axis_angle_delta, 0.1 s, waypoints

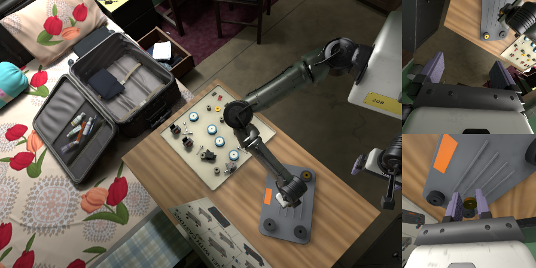R 443 -199 91, 0 -1 -100, -88 48 0, 29. L 369 -18 466, 0 0 -100, 0 -100 0, 94. Base. Camera 753 -222 1299, -31 -33 -89, -48 87 -15

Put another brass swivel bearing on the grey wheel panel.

right position: 4.2 4.5 -0.2; rotation: 0.13 -0.06 0.99 1.6; gripper: 0.0
left position: 0.0 0.0 0.0
base: 0.0 0.0 0.0
